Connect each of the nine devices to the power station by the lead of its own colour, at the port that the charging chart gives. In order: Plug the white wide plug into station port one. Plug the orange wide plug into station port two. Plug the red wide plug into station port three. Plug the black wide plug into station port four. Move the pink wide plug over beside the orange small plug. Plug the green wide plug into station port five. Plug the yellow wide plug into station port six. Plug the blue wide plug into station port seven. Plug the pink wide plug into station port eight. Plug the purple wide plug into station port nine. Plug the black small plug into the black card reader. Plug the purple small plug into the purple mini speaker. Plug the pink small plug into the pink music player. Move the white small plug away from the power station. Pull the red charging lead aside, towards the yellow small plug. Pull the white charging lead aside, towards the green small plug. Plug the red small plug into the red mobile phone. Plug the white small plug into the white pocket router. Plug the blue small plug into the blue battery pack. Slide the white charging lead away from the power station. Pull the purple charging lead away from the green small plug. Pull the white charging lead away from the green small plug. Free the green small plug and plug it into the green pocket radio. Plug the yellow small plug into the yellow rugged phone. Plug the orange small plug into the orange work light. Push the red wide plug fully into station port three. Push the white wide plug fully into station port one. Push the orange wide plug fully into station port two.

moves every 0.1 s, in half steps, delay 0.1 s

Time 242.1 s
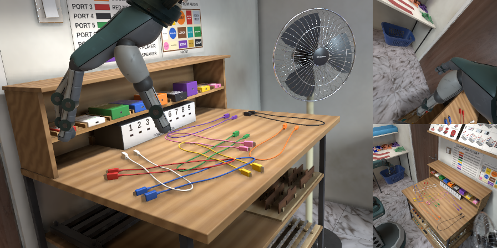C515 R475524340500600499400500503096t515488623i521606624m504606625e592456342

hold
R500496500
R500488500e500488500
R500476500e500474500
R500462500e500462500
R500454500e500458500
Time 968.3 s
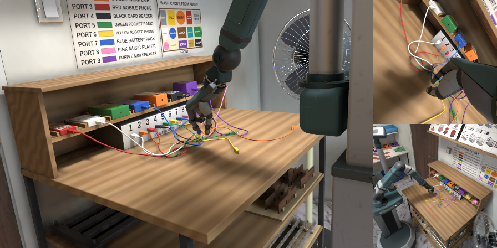C515 R505568483512599512415504553005t515532624i516560625m506543574e562443429

R491512494539452491500
R489514495539456491500
R486522497532464493500
R481530502522476495500
R474536504511488496500
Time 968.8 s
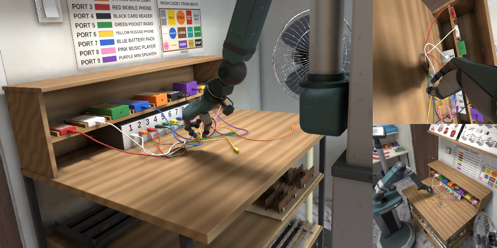C515 R502571484508589545402499520005t515532624i516560625m506543574e559446429

R468536507502494499500
R468528507500496500500
R470518507
R474508504
R481504502
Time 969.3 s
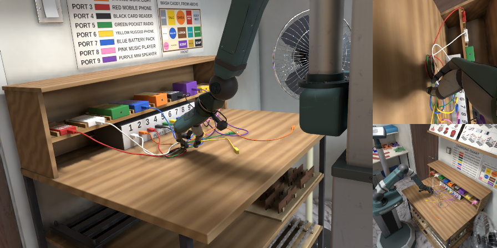C515 R494580486506587549401500512005t515532624i516560625m506543574e553456431

R489508502
R496514499
R500512500i500501501
R500508498i500502501
hold
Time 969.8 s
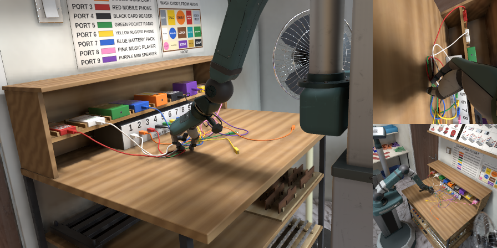C515 R492581486506587550401499512004t515532624i516560625m506543574e552457432

Ri499503501
Rt501502500i500501501
R503508497t501507498i501494498m500500499
R505508497t501515495i502487495m500500497
R505510497t502519493i503481492
Ri503484494m500500497
Rt501509497m500500497
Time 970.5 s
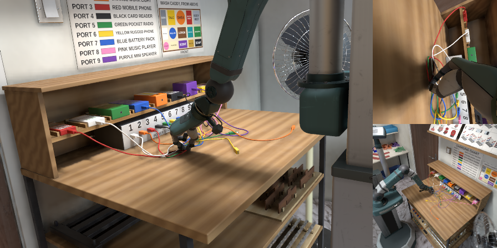C515 R492581486505587550401499512000t516543621i517553623m506543572e552457432

Rm500500497
Rt500495503i499507502m500500504
Rt500497503
R505508497
R505508495t500501502
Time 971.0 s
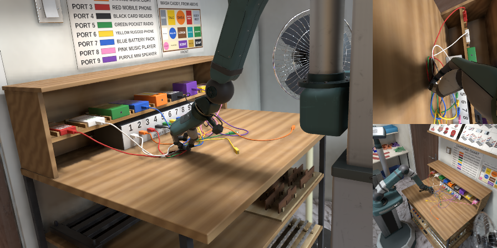C515 R492581486505587550401499512000t515541623i516555624m506543574e552457432

R511508488500498498500t500502501
R517506479t500503501
R521506472t501504500
R518508475
R512508484t501507497i502490497m500500498
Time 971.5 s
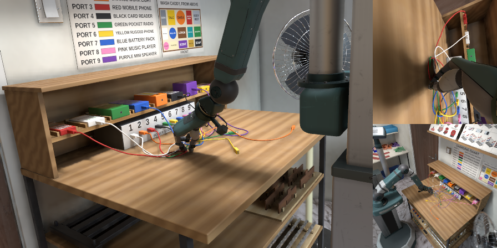C515 R495581482505586550401499511000t515545625i515562626m506544575e552455430

Rt501512494i503482494m500500497
R505508495499500498500t502516492i504478492m500500497
R505506497t501513493m500500497
Rt499497502i500502500m500500502
R506506493t500498501i501496499
R507506487499498498500t501506497i502489496m500500499
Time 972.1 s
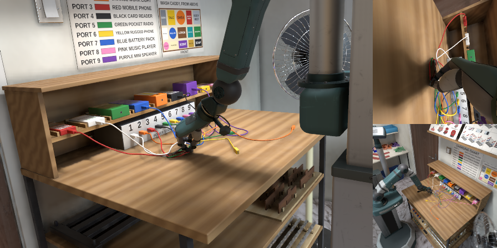C515 R496581481505586550401499511000t516548623i516560625m506544572e553455430

R505506477t502514492i503481493
R507504469499496498500
R504504464500494500500t501513494m500500497
R501504461500494500500m500500497
R495504460498494500500m500500497
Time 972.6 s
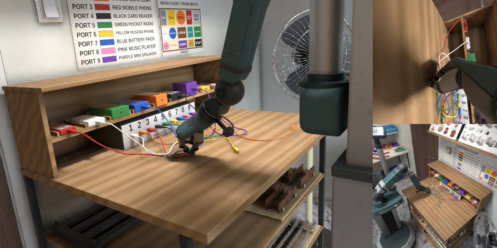C515 R497581475503586550400499508000t516548622i516557624m506544570e552453428

R493504459499492498500m500500497
R492504465m500500497
R495504470500494500500m500500497
R497504479m500500497
Rm500500497
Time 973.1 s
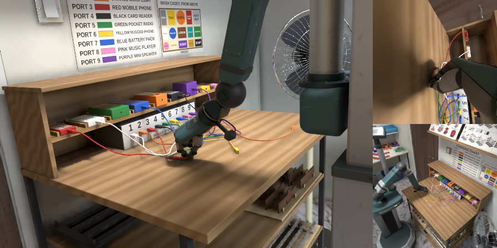C515 R495581467501586551400499503000t516548623i516557624m506544565e550452424

Rm500501498
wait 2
R500502498t501511495i502487495m500500501
R499502498t500500499i501494498m500498504
R498502500t500488501i500502500m500499506
R498500500t499486501i499505501m500499509
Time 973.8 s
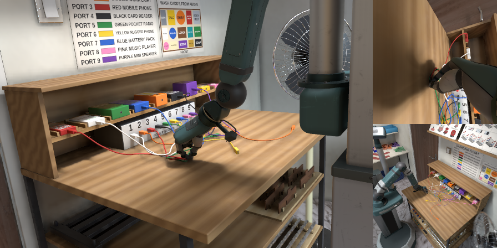C515 R495581467501586550400499503000t516547623i516557624m507545564e550452424

R498496501i499506502
R499488504t500492501i499506502m500500505
R503476507500502500500t500497501i499505502
R510462509i500501500m500500502
R522452513498506500500
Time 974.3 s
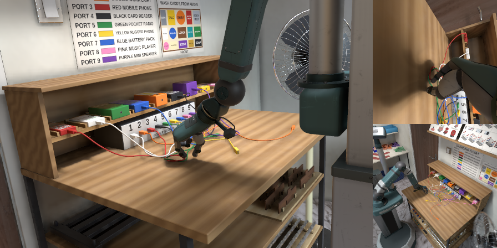C515 R495577468501586550400499503006t515532624i515564626m507544574e552448423

R535450518494512499500i500498499
R536456523485522503500
R531470526474532504500i500499500
R522484528466542506500
R516492528461546507500
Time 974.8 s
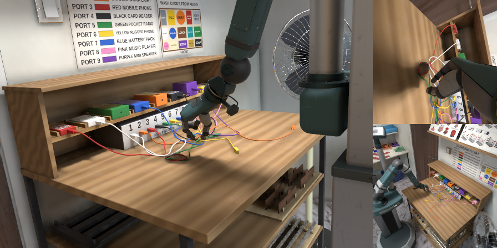C515 R503567472508593537402499522005t515532625i515562626m507543575e561440423

R514494526461550507500
R516494526464550506500
R516494526464552506500
R516496526466554506500
R516496526466554504500
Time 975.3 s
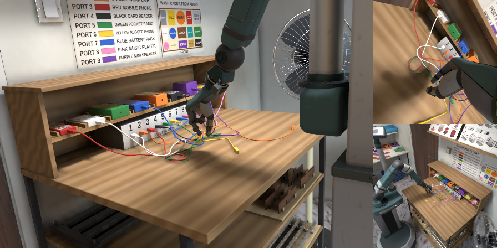C515 R506566477510599499422508562005t515532625i515561626m507543575e564440427

R518498527468556505500
R519498525469556503500
R519498525470556503500
R519496525473556502500
R519498523473558500500
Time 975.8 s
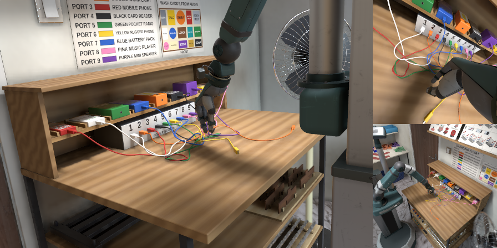C515 R510566482498595469461528588005t515532625i515561626m507543575e566443432

R519498523473558500500
R520498521476558498500
R520498521476558496500
R520498521478558497500
R518498521479558495500
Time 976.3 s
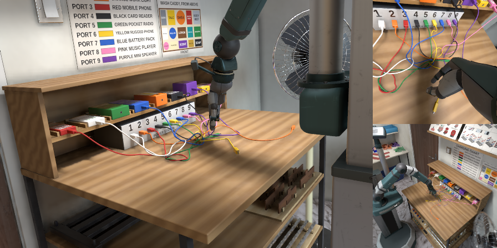C515 R514565487478586454509549587005t515532625i515561626m507543575e567446436

R518498519479558493500
R517498516483550494500
R514498511489538495500
R509498506493524496500
hold
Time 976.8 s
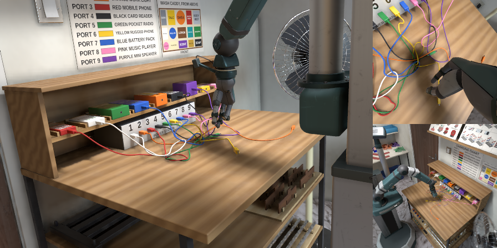C515 R517564491461581455546559567005t515532625i515561626m507543575e568448439

hold
hold
Rt500498500i500503501m500500501
Rt500488502i500515502m499500512
Rt500473502i501527502m498515536
Rt500462499i504534499m497539547
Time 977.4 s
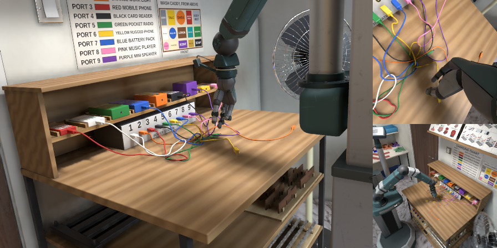C515 R518564491461580455548559565023t515521627i515575628m506544589e568448439

Rt500467496i505528497m499559536
Ri506519496m502544516
Ri505510498m503527502
Rm502512500
hold
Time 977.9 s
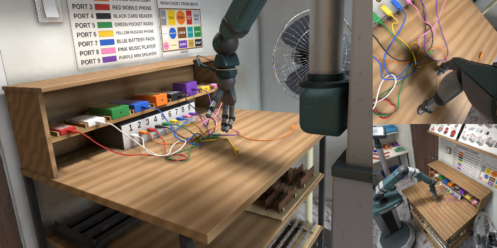C515 R518564491461580455548559565096t515489623i523606624m506603625e568448439

R500500502500498500500t500508502i501494501m500494500
R506502508507486504500t500518502i500485502m500489500
R515506516515474508500i500485501m500489500
R520508519519466508500t500513500i500488500m500488500
R520508519521464507500t500510500i500490500m500488500
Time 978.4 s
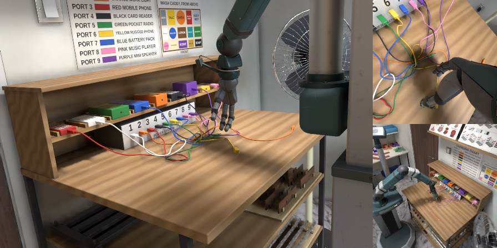C515 R520565494465583456534555576071t515506625i523590626m506593626e570447439

R520508519521464505500t500513500i500489500m500488500
R520508519524464504500t500513500i500489500m500488500
R520506519524464504500t500510500i500489500m500488500
R520506519524464502500t500509500i500488500m500487500
R520508519525464500500t500509500i500487500m500487500
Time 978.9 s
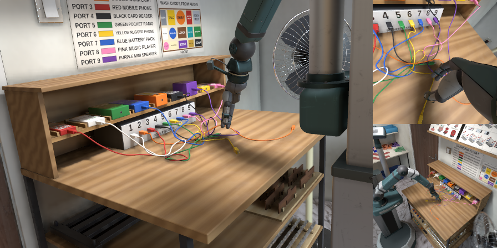C515 R525567500476590464504538592037t515521625i524573626m506574626e573445440

R520508519527466498500t500510500i500493500m500489500
R521508517528466496500t500504500i500493500m500494500
R521508517528466494500t500504500m500497500
R521508517528466494500t501504499i500495499m500497499
R519510517529468492500t500502500i500499500m500499500
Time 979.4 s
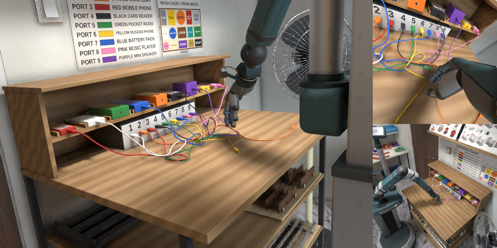C515 R531570505488598482475515596017t515530625i524562626m506563626e575445441

R519508517529468490500
R519508515529470490500i500501500
R514506509520480492500
hold
hold
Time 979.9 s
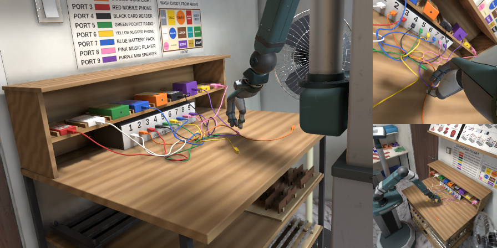C515 R535572509497600499455499590017t515531625i524562625m506562626e576446442

hold
R497506503
R492512506
R489522512
R489528514
R491530512
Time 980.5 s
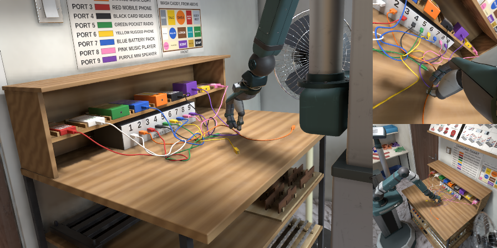C515 R533575510497600499456499590017t515531625i524562625m506562626e575450445

R494528507
R497520503502500500500
R498514501
hold
R500502500
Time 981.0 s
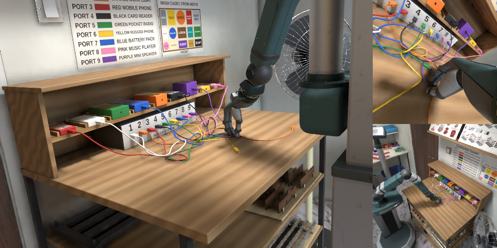C515 R532581512496600499455499589017t515531625i524562625m506562626e573454447

Rt500507500i500495500m500494500
hold
Rt500507500i500495500m500494500
Rt500507500i500494500m500494500
Rt500506500i500495500m500494500
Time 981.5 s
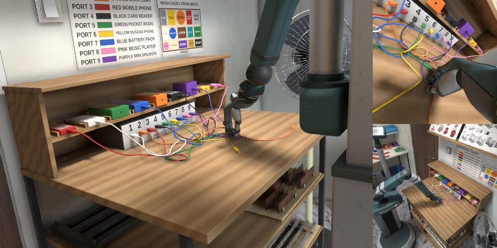C515 R532581512496600500455499589006t515536625i524558625m506557626e573454447

Rt500507499i500494499m500494499
Rt500508499i500493499m500493499
Rt500507499m500493499
Rt500503499i499494499
Rt500509497i498496498m499496497
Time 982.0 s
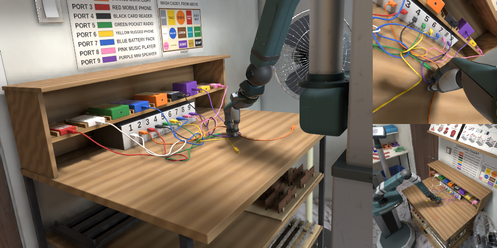C515 R532580512496600500455498589000t516539626i525552626m507551627e573454447

Rt500518495i497492497m498491496
Rt501524492i497490496m498489494
Rt502525492
hold
Ri498494498
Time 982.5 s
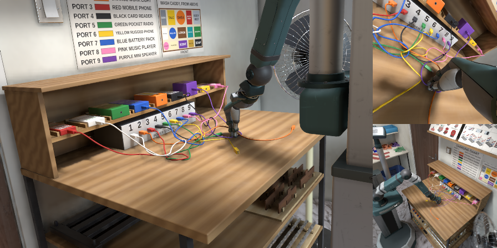C515 R532580512496600500455499589000t515541626i523546624m507549626e573454447

hold
hold
R500494500
R500486500
R501476502
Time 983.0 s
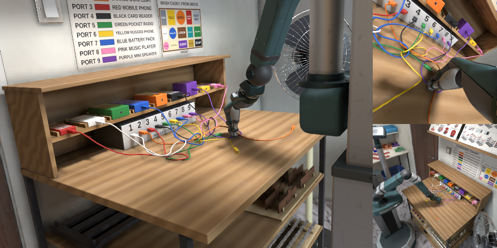C515 R532580512496600500455499589000t514542626i523546624m507550626e573454447

R505470503500502500500
R514470511500504500500
R522476520500506500500
R529484527500506500500
R534492531500508500500
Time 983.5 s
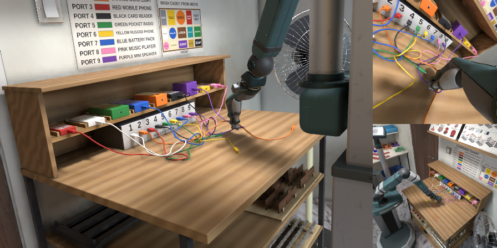C515 R535573515496600500458499591000t514542626i523547624m507550626e577449446

R537500533500508500500
R536506531500508500500
R531508526500508500500
R523506518
R514502509
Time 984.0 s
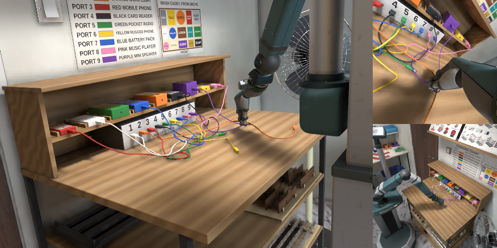C515 R543574522496600500464499593000t514542626i523546624m507550627e580451448

R505500503
hold
hold
R503502507500502500500
R507506516
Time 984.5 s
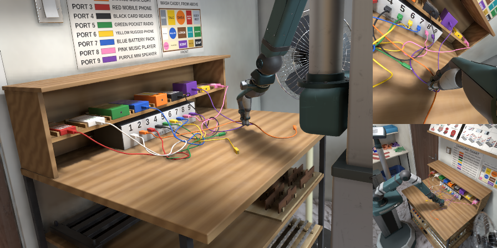C515 R545574524496600500465499594000t514542626i523546624m507550627e581452449

R511512525500504500500
R513514532500504500500
R511518531500504500500
R509520525
R507518516502502500500
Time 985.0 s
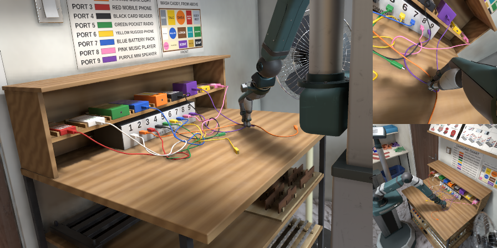C515 R547578530496600500468499595000t514542626i523546624m507550627e582456452

R504512509
R501506502500500500500t502514495i499499499m499495496
Rt501498499i502509501m500506498
Rt501489499i501514501m500513499
R502500500t501488499i500512500m499513499
